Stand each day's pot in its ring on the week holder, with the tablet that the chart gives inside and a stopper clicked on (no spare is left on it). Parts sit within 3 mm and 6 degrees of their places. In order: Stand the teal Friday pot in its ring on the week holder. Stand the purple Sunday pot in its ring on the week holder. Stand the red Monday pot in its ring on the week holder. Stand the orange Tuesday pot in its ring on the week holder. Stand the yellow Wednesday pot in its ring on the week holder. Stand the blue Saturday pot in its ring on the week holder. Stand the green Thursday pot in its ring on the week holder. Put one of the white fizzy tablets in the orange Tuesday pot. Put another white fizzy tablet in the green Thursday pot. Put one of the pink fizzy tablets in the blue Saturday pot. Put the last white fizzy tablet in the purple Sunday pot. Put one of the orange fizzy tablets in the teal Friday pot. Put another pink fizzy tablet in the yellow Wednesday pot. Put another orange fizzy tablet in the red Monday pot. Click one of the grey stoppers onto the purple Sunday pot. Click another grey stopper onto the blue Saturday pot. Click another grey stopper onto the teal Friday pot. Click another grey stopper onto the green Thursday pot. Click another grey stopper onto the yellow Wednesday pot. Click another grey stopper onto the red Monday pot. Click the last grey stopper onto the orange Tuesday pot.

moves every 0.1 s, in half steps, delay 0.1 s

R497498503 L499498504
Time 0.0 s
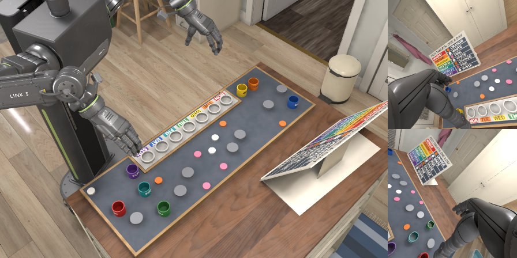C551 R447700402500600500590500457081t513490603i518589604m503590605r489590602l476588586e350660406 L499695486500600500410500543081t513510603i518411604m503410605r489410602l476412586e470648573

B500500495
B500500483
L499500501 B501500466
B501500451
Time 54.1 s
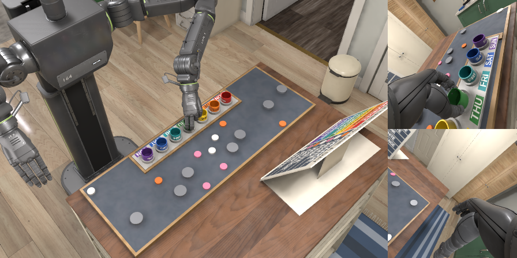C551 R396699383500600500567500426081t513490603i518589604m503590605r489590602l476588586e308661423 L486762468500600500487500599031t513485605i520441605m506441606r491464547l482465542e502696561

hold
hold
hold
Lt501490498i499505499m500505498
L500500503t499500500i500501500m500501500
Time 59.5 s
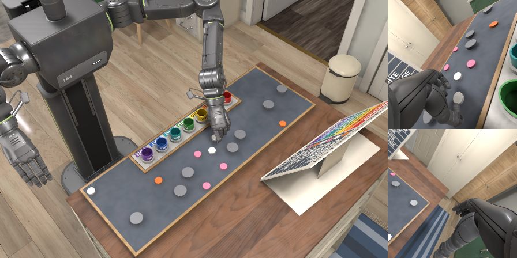C551 R396699383500600500567500426081t513490603i518589604m503590605r489590602l476588586e308661423 L509769458500600500475500597022t513485590i513437591m505464563r492466556l482467550e503697550

hold
hold
hold
L500510503t500497500i500503500
L500520503t501495500i501505500
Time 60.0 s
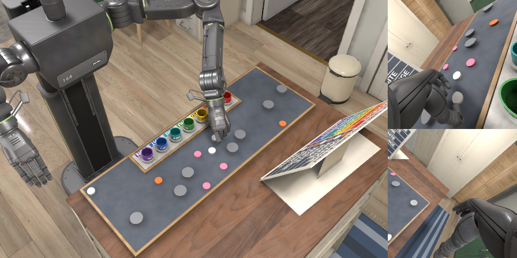C551 R396699383500600500567500426081t513490603i518589604m503590605r489590602l476588586e308661423 L509770457500600500475500597021t513484590i514437591m505464563r492466556l482467550e503698550

L499524501
L499520501i501505500
Lt500498500i500505500
Lt500498500i500505500
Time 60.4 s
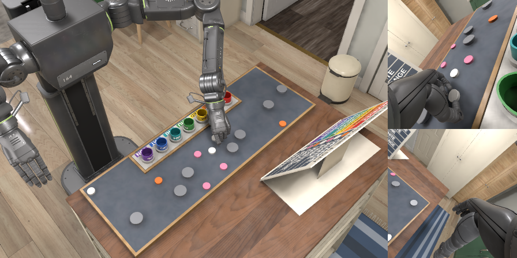C551 R396699383500600500567500426081t513490603i518589604m503590605r489590602l476588586e308661423 L509773457500600500475500597013t514479590i515444591m505464563r492466556l482467550e503699549

Lt500501500i499500500
L499500504t500499499i500502499m500500499r500500499l500500499
L499494510m500500497r500500497l501500498
L499484521t500497499i500504499
L500470541m500500497r500500497l501500498
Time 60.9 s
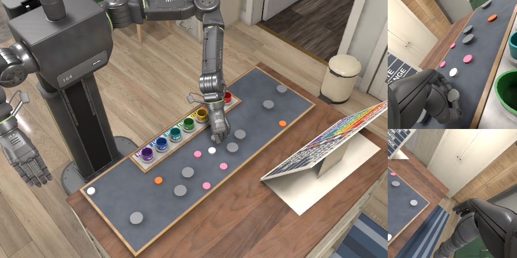C551 R396700383500600500567500426081t513490603i518589604m503590605r489590602l476588586e308661423 L509773458500600500475500597012t514479590i515445591m505464560r492466553l482467548e503699550

L499458559m500500497l500500498
L501442578i501504499r500500498l500500498
L501430589m500500498r500499498
L500424596501500501500l500499499
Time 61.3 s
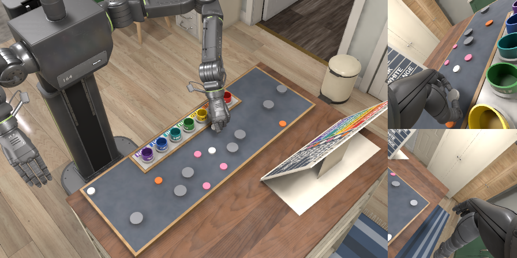C551 R396699383500600500567500426081t513490603i518589604m503590605r489590602l476588586e308661423 L510765469501600499475501597011t514478590i515445592m505463557r492466551l482467546e502697563

L499430600
L499460598
L500494588
L499522565
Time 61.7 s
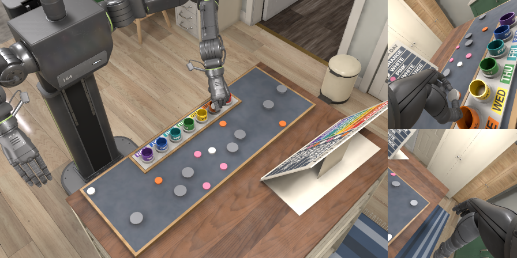C551 R396699383500600500567500426081t513490603i518589604m503590605r489590602l476588586e308661423 L510757484500600500475500597011t514478590i515445592m505463556r492465550l482466545e496698580

L500534541
L499528521
hold
hold
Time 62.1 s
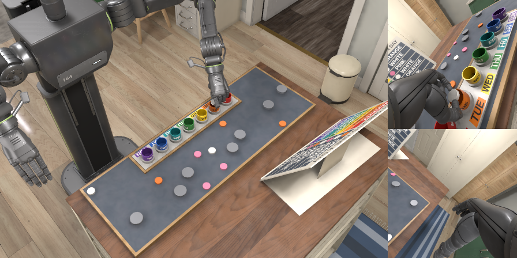C551 R396699383500600500567500426081t513490603i518589604m503590605r489590602l476588586e308661423 L510762489500600500475500597011t514478590i515445592m505463556r492465550l482466545e494700583

hold
hold
L499500501t500499500i500503499
L499502501i500501500
Lt500501500i500499500
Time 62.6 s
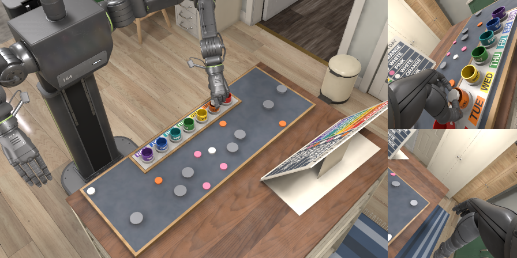C551 R396699383500600500567500426081t513490603i518589604m503590605r489590602l476588586e308661423 L510762489500600500475500597012t514478591i515445592m505463556r492465550l482466545e494700584

L497498500i500499500
L497488492t500503500i500498500
L497478480t500503500i500498500
L494480453t499506500i499494500m500500501r500500501l500500501e521476451
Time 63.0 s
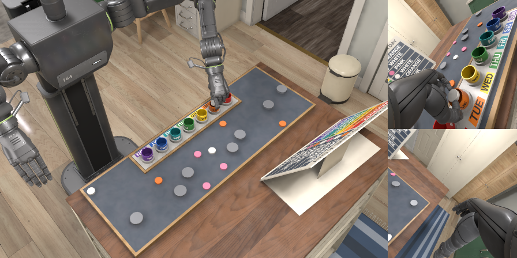C551 R396699383500600500567500426081t513490603i518589604m503590605r489590602l476588586e308661423 L510761488500600500475500597016t514481590i515442592m505463556r492465550l482466545e494700583

L492490427t499504500m500500503r500500502e533472421
L492504401i499496499m500500504r500500503l500500501
L490516386m500500504l500500501
L488524376r500500502l500500501
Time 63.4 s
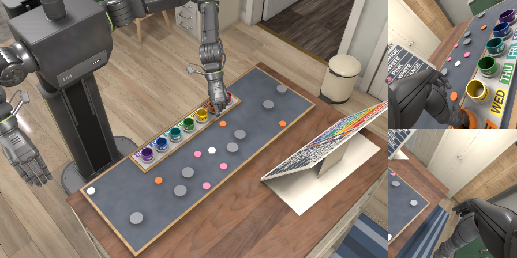C551 R396699383500600500567500426081t513490603i518589604m503590605r489590602l476588586e308661423 L509761475500600501475499597022t513485590i513437591m505464560r492466553l482466547e500696569

L485526373m500500502r500500502l500500501
L485528373l500500501
L485530379r500501501l501501503
L487532397
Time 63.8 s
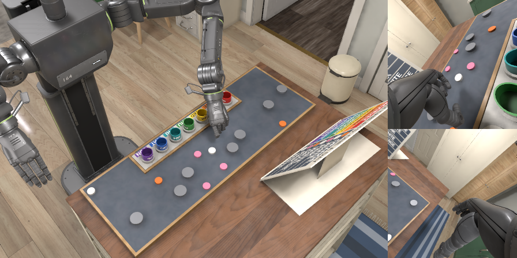C551 R396699383500600500567500426081t513490603i518589604m503590605r489590602l476588586e308661423 L507765455499600501475499597022t513485590i513437591m505464562r492466555l482467549e503696548

L491532420l500500501e495512410
L493522449
L496512475
hold
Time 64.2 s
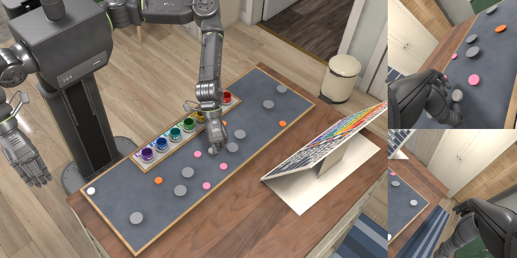C551 R396700383500600500567500426081t513490603i518589604m503590605r489590602l476588586e308661423 L506769444500600501475499597022t513485590i513437591m505464562r492467555l482467550e503697536

Ll500501500
hold
hold
L500510500t501495500i501505500
L499518501
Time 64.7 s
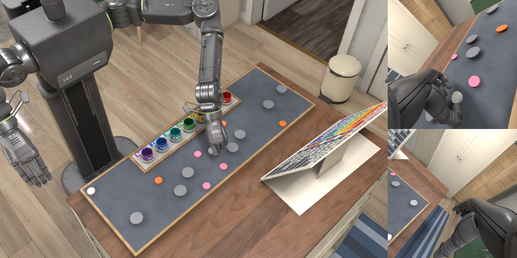C551 R396699383500600500567500426081t513490603i518589604m503590605r489590602l476588586e308661423 L506770444500600500475500597022t513485590i514437591m505464562r492467555l482468550e503697536

L499522501i501505500
L500518503t500498500i500505500
L500512503t500498500i500504500
Lt500498500i500504500
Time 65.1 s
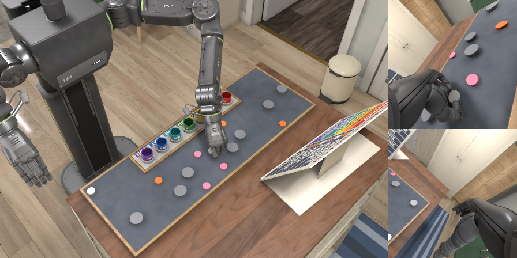C551 R396699383500600500567500426081t513490603i518589604m503590605r489590602l476588586e308661423 L506773444500600500475500597014t514480591i514444591m505464562r492467555l482468550e503699535

Lt500501500i500501500
L497500503t500499499i500502499m500500498r500499498l501499499
L495494509m500500497r500500497l501500498
L486484517t500496499i500503499l501500498
L475470532499502499500m500500497r500500498l500500498
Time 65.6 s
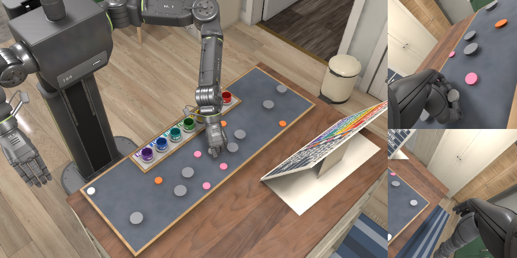C551 R396700383500600500567500426081t513490603i518589604m503590605r489590602l476588586e308661423 L506773444500600500475500597013t514479590i515445591m505464560r492466553l482467548e503699536

L465458546499506499500i500504499r500500498l500500498
L454442561500508500500m500500497
L445430569500510500500i501504499r500499498l500499499
L440426575501512501500e496466576
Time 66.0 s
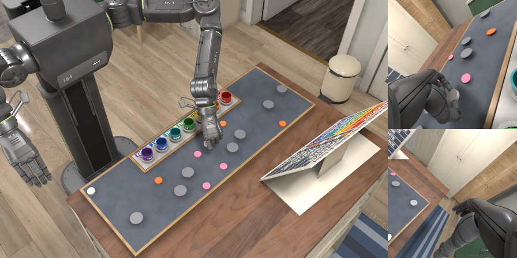C551 R396699383500600500567500426081t513490603i518589604m503590605r489590602l476588586e308661423 L500766451501600500478501597012t514478590i514445591m505464557r492466551l482467546e503696546

L437432578501512501500e494470579
L438462577501512501500
L445494569501512501500
L459522552
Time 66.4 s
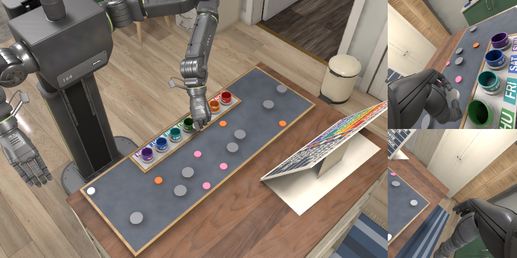C551 R396699383500600500567500426081t513490603i518589604m503590605r489590602l476588586e308661423 L491757463501600500484501599012t514478590i515445592m505464556r492465550l482466546e502693558

L473534535
Lt500499499m500499500l500500499
L493516507i500503499
L496506504r499500501l500500501
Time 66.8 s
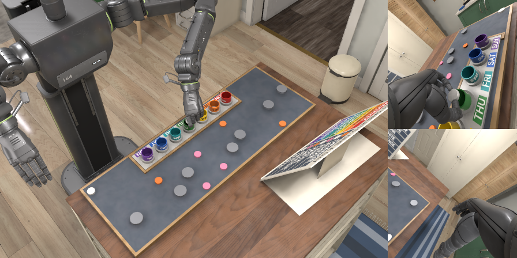C551 R396699383500600500567500426081t513490603i518589604m503590605r489590602l476588586e308661423 L487761468500600500486500599012t514478590i515445592m505463556r492465550l482466545e502695561

Lm500500501
Lr500500501
hold
hold
Lt500499500i500501500
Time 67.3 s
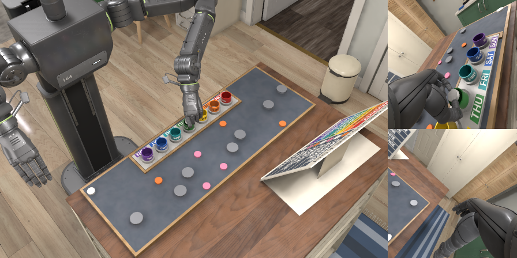C551 R396699383500600500567500426081t513490603i518589604m503590605r489590602l476588586e308661423 L487762468500600500487500599012t514478590i514444592m505463557r492465551l482466546e502696561

L499500501t500501500i500499500
Lt500502500i500499500
L500498500t500502500i500498500
L501492493t500503500i500498500
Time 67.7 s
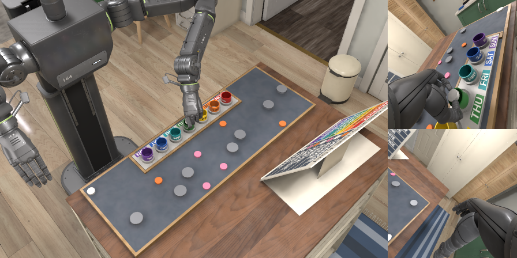C551 R396699383500600500567500426081t513490603i518589604m503590605r489590602l476588586e308661423 L487762468500600500487500599015t514480590i514443592m505463557r492465551l482466546e502696561

L505484480t499505500i499494500
L510484457m500500503r500500502l500500501
L515486434m500501504
L522492410m500500504r500500503l500500501e506484412
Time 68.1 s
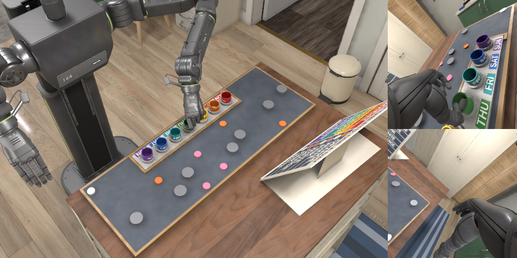C551 R396699383500600500567500426081t513490603i518589604m503590605r489590602l476588586e308661423 L488760462500600500487500599022t513485590i513437592m505463560r492466552l482466547e503694555

L524498396l500500501e501486394
L525514395499500499500l500500501
L523532403m500500501r500501502l501501502
L516548427l501501502
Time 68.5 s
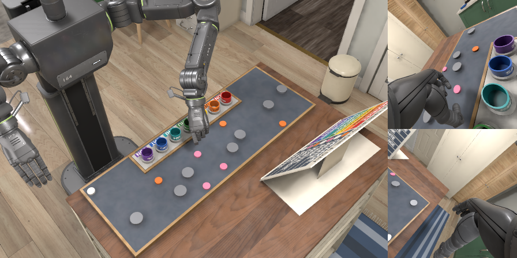C551 R396700383500600500567500426081t513490603i518589604m503590605r489590602l476588586e308661423 L492762446500600501487499599023t513485590i513437592m505463562r492466555l482467548e503693539

L511556453
L506544476
L503526491
hold
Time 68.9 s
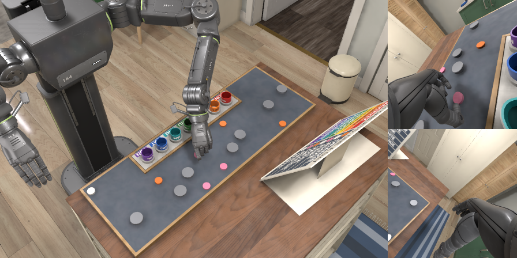C551 R396700383500600500567500426081t513490603i518589604m503590605r489590602l476588586e308661423 L494769440500600500487500599022t513485590i513437592m505463562r492467556l482467550e502697532

hold
hold
hold
L500510503t501495500i501506499
L499520501
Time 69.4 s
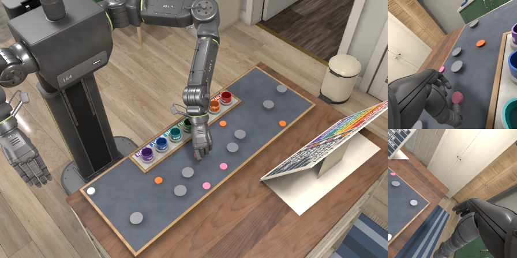C551 R396700383500600500567500426081t513490603i518589604m503590605r489590602l476588586e308661423 L494770440500600500487500599021t513484590i514438592m505463562r492467556l482467550e502698532

L499522501i501505500
L499518501t500498500i500505500
L499512501t500498500i500505500
Lt500498500i500505500
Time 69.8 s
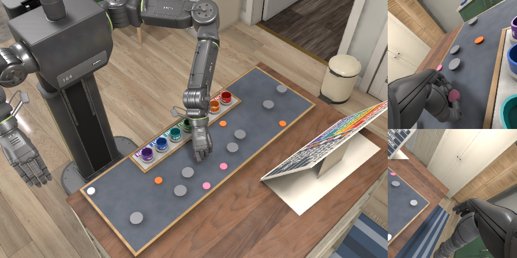C551 R396699383500600500567500426081t513490603i518589604m503590605r489590602l476588586e308661423 L494773440500600500487500599013t514479591i514445592m505463562r492467556l482467550e502700531

Lt500500499i500501499r500500499
L497500503t500498499i500502499m500500498r500500498l500500498
L489490506m500500497r500500497
L475476509t501497499i501504499l500500498
L451458514m500500497r500500498l500500498e500476506
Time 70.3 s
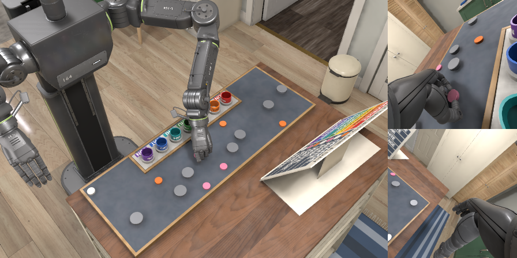C551 R396700383500600500567500426081t513490603i518589604m503590605r489590602l476588586e308661423 L493773440500600500487500599012t514479590i514445591m505463560r492467553l482467548e502699532

L426442520r500500498
L405424525m500500497l500499498
L393418528
L390438529t499499500r500499499
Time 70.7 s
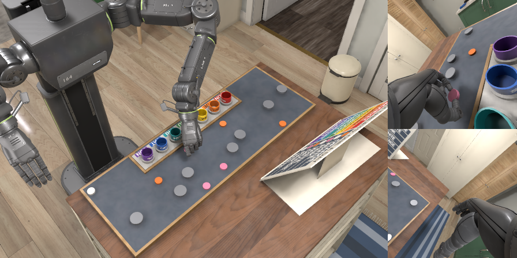C551 R396699383500600500567500426081t513490603i518589604m503590605r489590602l476588586e308661423 L482764443501600500487500599012t515478590i515445592m505463557r492467551l482466546e502694534

L396468528
L417504524e497504477
L444526516t500498499r499499499e498512479
L469528509
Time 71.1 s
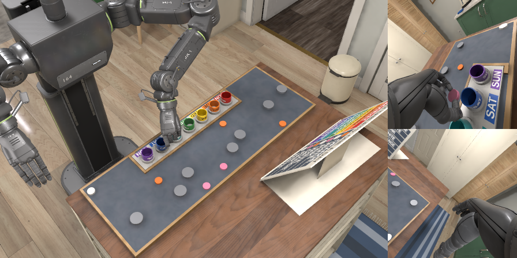C551 R396699383500600500567500426081t513490603i518589604m503590605r489590602l476588586e308661423 L467759446501600500486500599012t514478591i515445592m505463556r492466551l482466545e502694531

hold
hold
hold
hold
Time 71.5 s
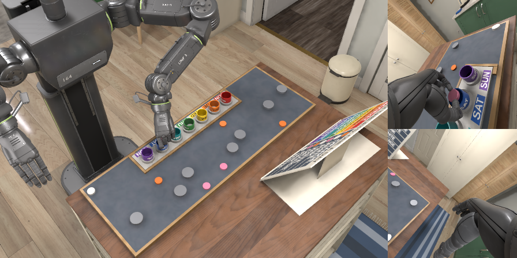C551 R396700383500600500567500426081t513490603i518589604m503590605r489590602l476588586e308661423 L464762447500600500487500599012t514478591i515445592m505463556r491465550l482466545e502695530

hold
L500500503t500499499i500503499
Li500501500
Lt500501500i500499500
L499498501t500502500i500499500
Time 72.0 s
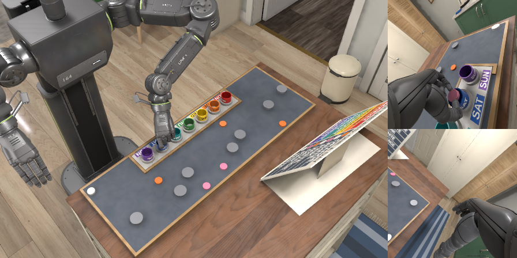C551 R396700383500600500567500426081t513490603i518589604m503590605r489590602l476588586e308661423 L464762447500600500487500599012t514478591i515444592m505463556r491465550l482466545e502695530

L491488497t500503500i500498499
L481480488t500503500i500498500
L460480473500504500500t499505500i499494500m500500501r500500501l500500501
L437486457500510500500m500500503r500501502l500501502
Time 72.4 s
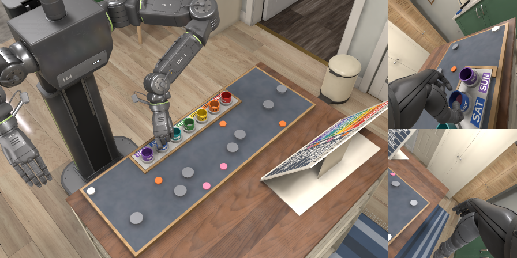C551 R396699383500600500567500426081t513490603i518589604m503590605r489590602l476588586e308661423 L462760446500600500487500599017t514482591i515442592m505463556r491465550l482466545e501695529

L416498440500512500500m500500505r500501504l501501502e469502410
L402508429500514500500r500501504l501501502e459508395
L395514425500514500500m500500503r500500502l501501502e446512386
L390514424499516501500r500500502e440516391
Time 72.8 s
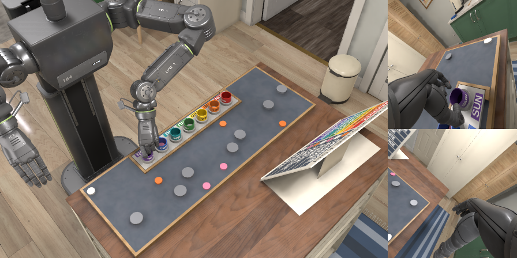C551 R396699383500600500567500426081t513490603i518589604m503590605r489590602l476588586e308661423 L448761434500600501494499600022t514485591i514437592m505463561r491466554l482468548e495695512

Re503496500 L389516422497516500500l500500501e432520394
L389516422497516500500e425522399
L389516422497514500500l500499501e421522403
L390518424499514501500e415526409
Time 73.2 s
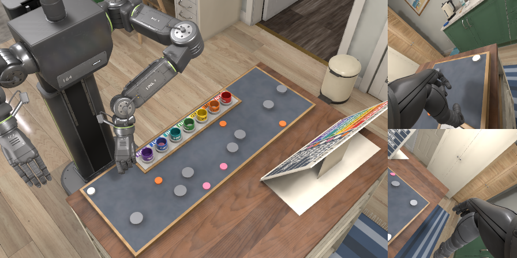C551 R396700383500600500567500426081t513490603i518589604m503590605r489590602l476588586e308661423 L431764422501600501503499600022t514485591i514437592m505463562r491466555l482467550e484698495

L392518425499514501500e410530418
L398520428499514501500e413552432
Re501504499 L412522439497512500500e425568448
L431526454e438570464
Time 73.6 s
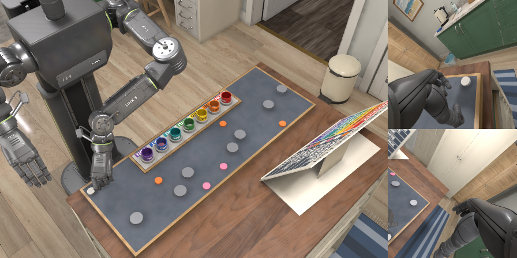C551 R396699383500600500567500426081t513490603i518589604m503590605r489590602l476588586e308660423 L414767410500600501510499599022t514485591i514437592m505463562r491466556l482467550e471704483

L457522473e458558480
Le477530489
hold
hold
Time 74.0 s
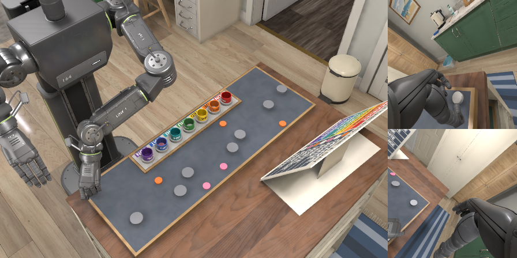C551 R396700383500600500567500426081t513490603i518589604m503590605r489590602l476588586e308661423 L409769406500600500512500599022t514485591i514437592m505463562r491466556l482467550e466710481

hold
hold
L501510501t501495500i501505500e499514501
L502520504e497528503
L502524504i500505500e496536504
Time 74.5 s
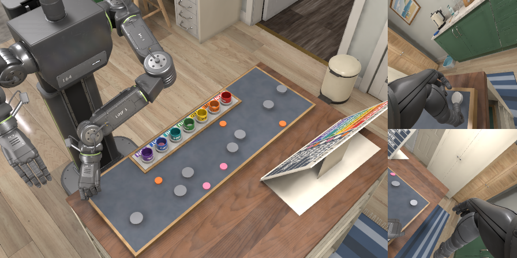C551 R396700383500600500567500426081t513490603i518589604m503590605r489590602l476588586e308661423 L409771406500600500511500599017t514482591i514441592m505463562r491466556l482467550e466712481

L502520504t500497500i500505500e496534504
Li500505500e497522503
Lt500498500i501505500
Lt500500499i501502499
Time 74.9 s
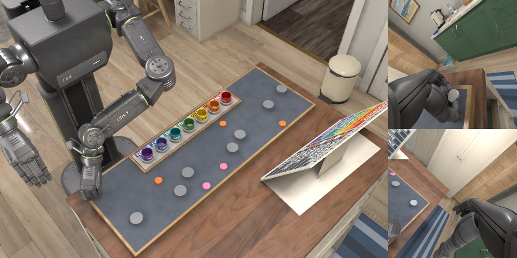C551 R396700383500600500567500426081t513490603i518589604m503590605r489590602l476588586e308661423 L409773406500600500511500599013t514479591i514445592m505463562r491466556l482467550e465716482

L502500504t500499499i501503499m500500498r500500498l500500498
L507494510t500498499i500502499m500500497e506516508
L520484516t500497499i500504499r500500497e519520518
L542476531m500500497l501500498
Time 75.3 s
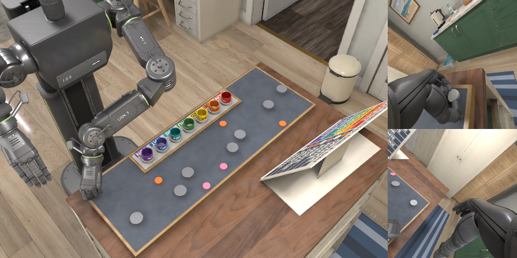C551 R396700383500600500567500426081t513490603i518589604m503590605r489590602l476588586e308661423 L410773407500600500511500599012t514479590i515445591m505463559r491466553l482467548e467718483

L565470548r500500498
L585462561m500500497r500500498l501500498
L598456571
L607454576e591464581
